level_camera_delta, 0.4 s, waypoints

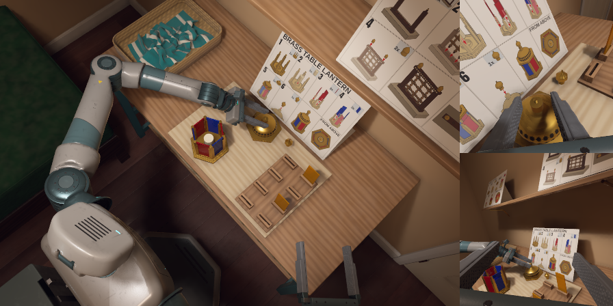R 240 968 120, 0 7 100, 93 36 -3, 128. L 133 1270 642, 79 61 -4, -5 0 -100, 50. Base. Camera 2166, 0 93 37, 100 0 0

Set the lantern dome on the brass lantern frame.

R500500500500500500500 L504505500500500500500 B500500500
